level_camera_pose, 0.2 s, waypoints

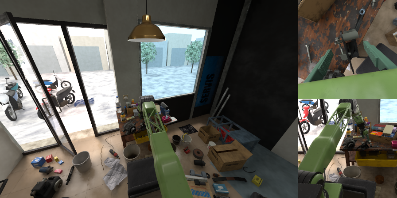R -71 899 1162, 13 96 26, 88 0 -47, 92. Base. Camera 1019, 0 43 90, 100 0 0
R482725540513596526588500453092 B500500500

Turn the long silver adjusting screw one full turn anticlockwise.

R486726546
